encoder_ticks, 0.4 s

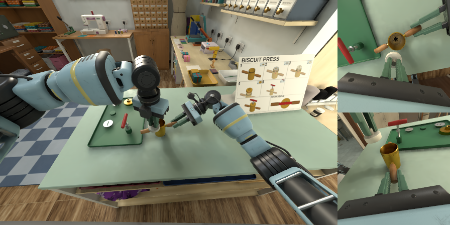R joints 79 16 -40 68 -81 87 -75, 554 -23 42, -28 83 -48, 95 32 0, 19. L joints 122 23 -86 100 92 -94 -125, 487 63 124, 1 0 -100, -38 -92 0, 13. Torso joints 367. Base. Camera 209 1 470, 70 1 -71, 1 -100 0
2951,2227,1598,2817,1127,3042,1189,19,3434,2312,1064,3189,3097,983,621,13,367,0,0,2048

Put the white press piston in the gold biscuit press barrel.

2951,2226,1598,2816,1126,3041,1189,7,3431,2293,1064,3140,3092,983,591,6,367,0,0,2048
